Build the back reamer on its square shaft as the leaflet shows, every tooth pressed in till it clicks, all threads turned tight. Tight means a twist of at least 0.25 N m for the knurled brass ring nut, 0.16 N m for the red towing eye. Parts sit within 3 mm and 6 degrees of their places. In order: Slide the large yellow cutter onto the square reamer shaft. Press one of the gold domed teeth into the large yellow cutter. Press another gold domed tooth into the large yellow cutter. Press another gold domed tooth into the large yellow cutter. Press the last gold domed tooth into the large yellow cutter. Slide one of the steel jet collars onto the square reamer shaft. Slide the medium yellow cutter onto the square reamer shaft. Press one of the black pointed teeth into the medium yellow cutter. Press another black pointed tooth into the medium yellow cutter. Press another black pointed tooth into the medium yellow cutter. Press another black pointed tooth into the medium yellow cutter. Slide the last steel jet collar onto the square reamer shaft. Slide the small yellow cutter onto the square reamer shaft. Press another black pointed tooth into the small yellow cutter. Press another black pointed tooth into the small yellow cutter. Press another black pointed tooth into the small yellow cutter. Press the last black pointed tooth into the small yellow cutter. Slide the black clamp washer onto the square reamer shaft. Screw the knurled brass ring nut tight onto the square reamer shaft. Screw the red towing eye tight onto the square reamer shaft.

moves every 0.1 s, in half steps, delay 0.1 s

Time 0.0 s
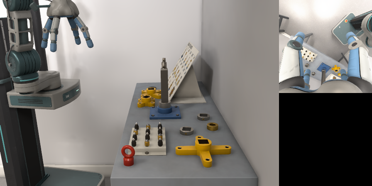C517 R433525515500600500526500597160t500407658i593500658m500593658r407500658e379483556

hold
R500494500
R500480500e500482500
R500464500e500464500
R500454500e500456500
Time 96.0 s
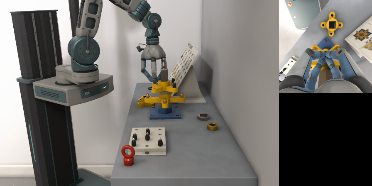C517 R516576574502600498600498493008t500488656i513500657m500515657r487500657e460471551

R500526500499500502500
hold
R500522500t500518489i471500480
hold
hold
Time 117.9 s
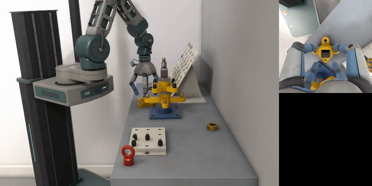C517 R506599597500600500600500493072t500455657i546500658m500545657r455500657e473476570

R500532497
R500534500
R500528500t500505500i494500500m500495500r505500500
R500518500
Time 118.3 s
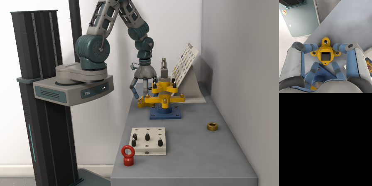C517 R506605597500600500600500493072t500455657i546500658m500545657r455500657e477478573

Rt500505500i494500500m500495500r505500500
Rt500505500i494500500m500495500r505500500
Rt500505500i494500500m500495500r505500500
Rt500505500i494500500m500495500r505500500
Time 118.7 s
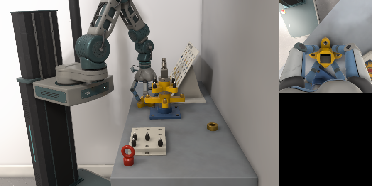C517 R506607597500600500600500493060t500461657i539500658m500540657r460500657e478479574

Rt500505500i494500500m500495500r505500500
Rt500505500i499500499m500495500r505500500
Rt500499500m500499500r501500500
Rt500512495i479500492m500481493r519500493
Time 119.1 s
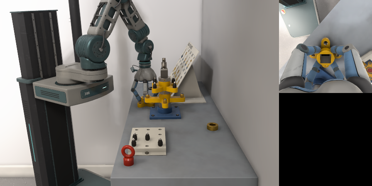C517 R506607597500600500600500493051t500465658i536500658m500535658r465500658e478479574

Rt500525488i460500480m500463481r536500481
Rt500534481i449500467m500452468r548500468
R501488498t500533482r547500469
R500474500t500532483i451500468m500453469
R497458500500504500500
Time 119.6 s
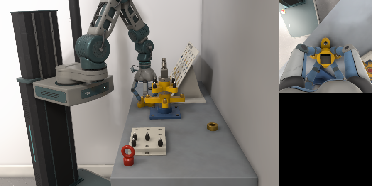C517 R506606597500600500600500493047t500468656i533500657m500533657r467500657e478479574

R496442499500510500500
R494422498500516500500
R492406494500520500500
R490394490500524500500
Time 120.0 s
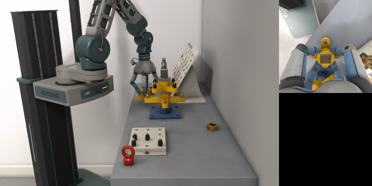C517 R505595597500600500599500487047t500468656i533500657m500533657r467500657e470474567

R493388485500528500500
R500386480500528500500
R504386474500530500500
R511388468500532500500
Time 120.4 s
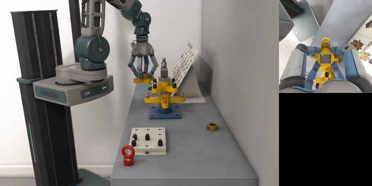C517 R504572594500600500595500468047t500468656i533500657m500533657r467500657e456469555

R517392463500532500500
R527398456499532502500
R536406447499532502500
R546416437500534500500
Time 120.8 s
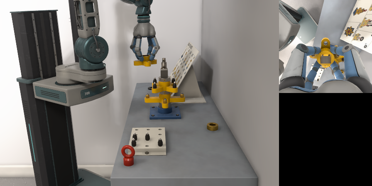C517 R507550586500600500585500447047t500468656i533500657m500533657r467500657e448469548

R553430430500532500500
R560450427498528499500
R563470430498522499500
R554490443498512499500
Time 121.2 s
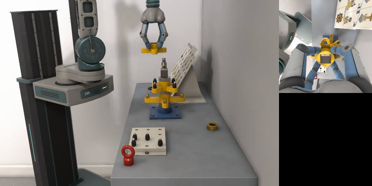C517 R518536571500600500570500429047t500468656i533500657m500533657r467500657e450469549

R538506458
R520514480
R506516495
hold
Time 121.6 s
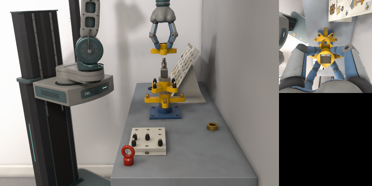C517 R526536562500600500566500425047t500468656i533500657m500533657r467500657e456469549

hold
Rt500531484m501453468
R499496502
R499498502
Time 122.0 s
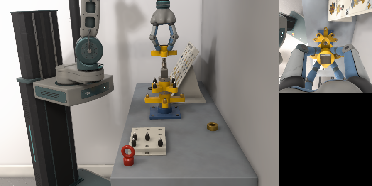C517 R527538562500600500566500425047t500468656i533500657m500533657r467500657e456469549

R499508502
R499522502
R500538500
R500546500
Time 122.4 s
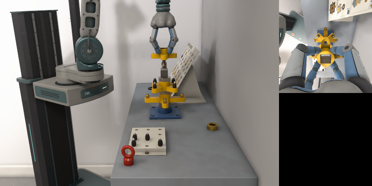C517 R527542562500600500566500425047t500467656i533500657m500533657r467500657e456470549

R499544502
R499536502
R498526499
R498516499
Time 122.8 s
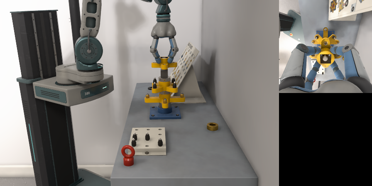C517 R527552563500600499566500425047t500468656i533500657m500533657r467500657e458470549

R500512500501500498500
R499514502m501452468
R500524500m501452467
R500530500m501452467
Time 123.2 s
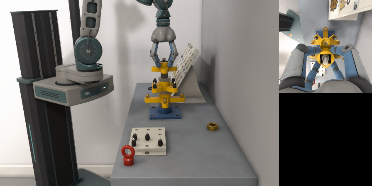C517 R527557562500600500566500425047t500467656i533500657m500533657r467500657e459470549

R500524500m501453467
R500516500m501453467
R500510500m501453467e506504492
R500506500m501453468e505504494
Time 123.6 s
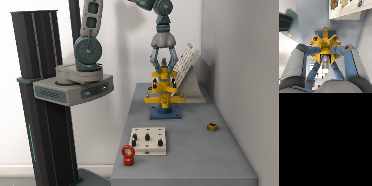C517 R527563562500600500566500425047t500467656i533500657m500533657r467500657e460470549

R500502500m501453468
Rm501453468
Rm501453468
Rm501453468
R500504500t500527487i459500477m501456473r542500474
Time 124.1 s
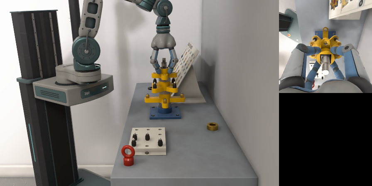C517 R527563562501600500566499425047t500467656i533500657m500533657r467500657e461471549

Rt500516495i474500490m501466485r525500489
Rt500496504i511500506m501495502r488500506
Rt500458506i563500499m500532506r440500501
Rt500447502i580500488m500555501r414500484
Rt500455499i574500477m500555498r424500477
Rt500475494m500536494
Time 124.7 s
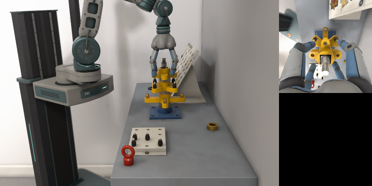C517 R527564562501600500566500425105t500433663i580500662m500557663r420500662e461471549

Rt500488496i518500487m500516495r482500487
Ri509500493
R500496500m500503499
R500482500
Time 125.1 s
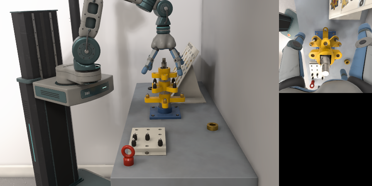C517 R527564562501600500566500425160t500407658i621500640m500592658r377500639e461471549

R500464500
R500442500
R498434496t500506500m500494500
R492460477t500512500m500488500
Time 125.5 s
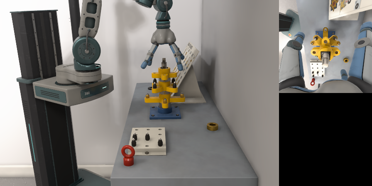C517 R527556562501600500566500425160t500406657i624500638m500594657r376500638e459470548

R487496456t500512500m500488500
R483520446500504503500t500511500m500489500
R481526444502508501500t500512500m500489500
R483528446500510500500t500512500m500489500
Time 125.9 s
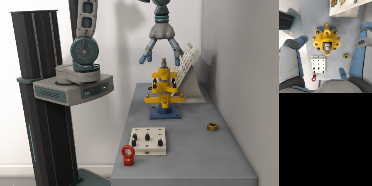C517 R524553555500600500566500425142t500420658i624500638m500581658r376500638e455470546

R484528444500510500500t500511500m500489500
R483530446500512500500t500511500m500489500
R483530446500512500500t500512500m500489500
R483530446498512499500t500511500m500489500
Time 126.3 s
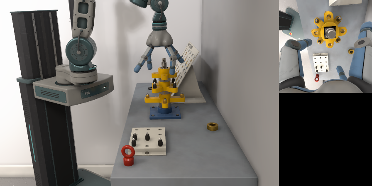C517 R521559543500600501559501420115t500434658i624500638m500568658r376500638e452470542

R484530447498514499500t500512500m500489500
R484530447500514500500t500512500m500488500
R484532447500514500500t500512500m500488500
R484532447499516502500t500512500m500488500
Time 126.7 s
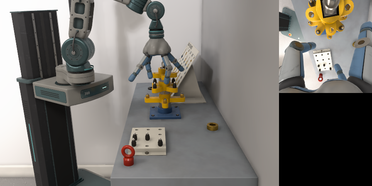C517 R517566531500600501551500414087t500449658i624500638m500555658r376500638e452470539

R484532447499516502500t500513500m500488500
R483532448500516500500t500513500m500487500
R484532447498516499500t500513500m500487500
R483534448498516499500t500513500m500487500
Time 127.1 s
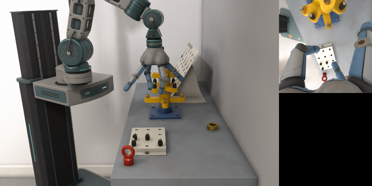C517 R513573520500600501541501409057t500465658i624500638m500541658r376500638e453471535

R485534449500518500500t500506500m500487500
R486534448500518500500t500502499m500494499
R486534448498518499500t500507497i498500502m500491496r501500501
R485536449498518499500t500502500i500500499m500495500r500500499
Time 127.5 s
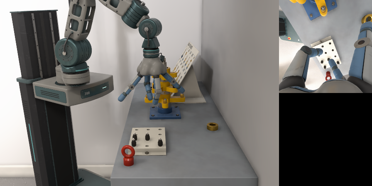C517 R510580509500600501529501404032t500476658i624500638m500527658r376500638e456473530

R485536449500520500500t500506498i498500501m500490497r501500501
R485538449500522500500t500510495i495500504m500482492r504500504
R486538451498522499500t500499501i501500499m500501501r499500499e510520465
R487540453498524499500t500502499i500500501m500496498r502500502e510522465
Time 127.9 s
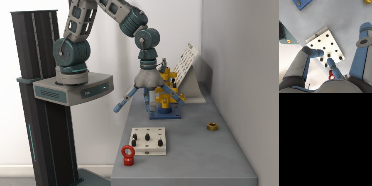C517 R507588498500600501514501401014t500483655i622500640m500516654r377500639e459476523

R487542456500524500500t500493504i503500497m500510505r498500498
R491544464500520500500
R493546475498516499500r498500498
R497542488
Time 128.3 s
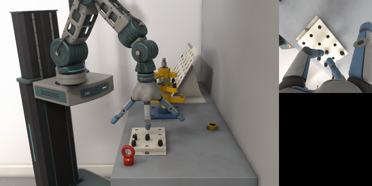C517 R504598488500600501497501400020t500480657i624500639m500519656r377500639e462481516

R498536496t500505500m500497501
R501522498500500500500
R500508500t500506500m500495500
Rt500505500m500494500
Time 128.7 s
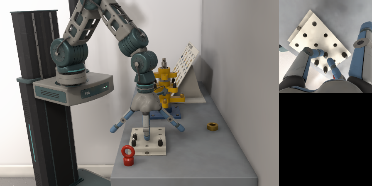C517 R504605487500600500493500400019t500482658i624500638m500520658r376500638e465485513

Rt500505500m500494500
R500500500t500501500m500495500
Rt500505497m500493496
Rt500512493i497500503m500482489r503500503
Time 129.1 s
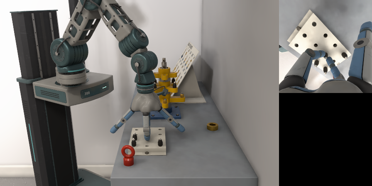C517 R504605487500600500493500400011t500486658i624500638m500516659r376500638e465485513

Rt500519488i493500506m500473482r506500506
R500498500t500519488i493500506m500472481r507500506
R500484500i493500506r508500506
R503468502i493500505m500472481r507500506
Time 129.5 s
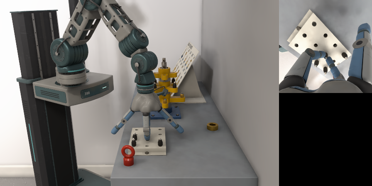C517 R504605487500600500493500400007t500488656i619500643m500514657r381500643e465485513

R512456514t500518490i493500505r507500505
R526448529i493500505r507500505
R539440548i493500505r506500504
R549434562i493500504r505500503
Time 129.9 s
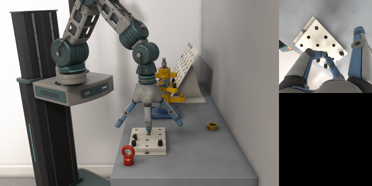C517 R507597490500600500493500400007t500488656i611500649m500514657r389500649e463481517

R552432572i496500502r504500502
R552434575
R550436578i496500502r504500502
R546438580i495500503r505500503
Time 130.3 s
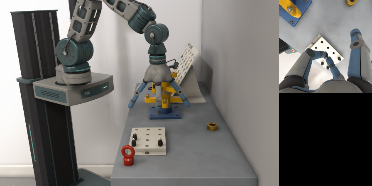C517 R517582504500600500493500400007t500488657i605500652m500514657r395500652e463476528

R545440584
R543444588e504494535
R539446590e505496534
R536448590e509494536
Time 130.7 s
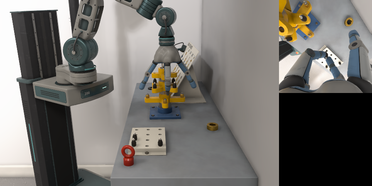C517 R527569522500600500493500400007t500488657i600500655m500514657r399500655e463473537

R533450595e511494535
R530456598
R523460598
R520466596
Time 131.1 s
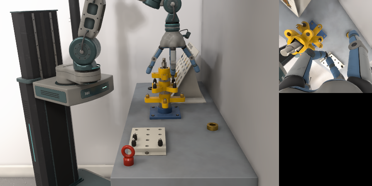C517 R534559543500600500493500400007t500488657i600500655m500514657r400500655e465472545

R513478581
R505492561
R503506534
R501514513
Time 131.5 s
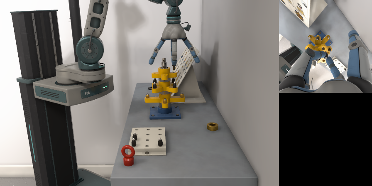C517 R537554560500600500493500400007t500488657i600500655m500514657r400500655e468471551

R500512500
hold
hold
hold
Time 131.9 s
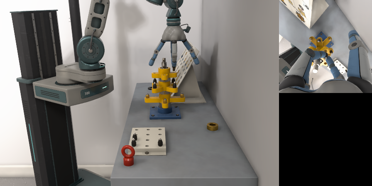C517 R537556562500600500493500400007t500488657i600500655m500514657r400500655e468472552

R500502500
R500508500
R500514500
R500520500t500517490m500471480
R497524500
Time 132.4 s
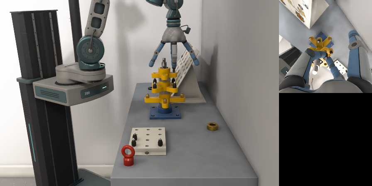C517 R537557562500600500493500400007t500488657i600500655m500514657r400500655e469472552

R498526499
R500524500
R500524500
R498526499
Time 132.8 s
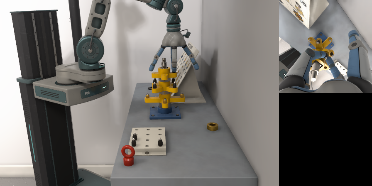C517 R537562562501600500493500400007t500488657i600500655m500514657r400500655e470472552

R498526499t500518489m500472482
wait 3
R498524499
hold
hold
R498512499t500510495m500485492
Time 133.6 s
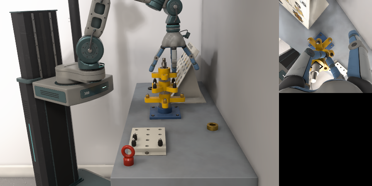C517 R537562562501600500493500400007t500488656i600500655m500514656r400500655e470472552

R498502499t500499500m500499500
R498500499t500498500m500502500
Rt500496500m500504500
Rt500496500m500505500
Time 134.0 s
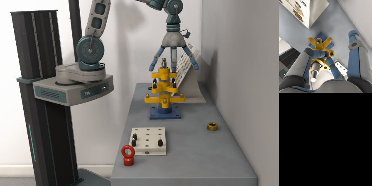C517 R537562562500600500493500400011t500485656i600500655m500515657r400500655e470472552

Rt500497500m500504500
Rt500498500i503500498r497500498
R500496500t500497500i513500492m500502500r487500492
R500482500t500497501i514500491r482500488
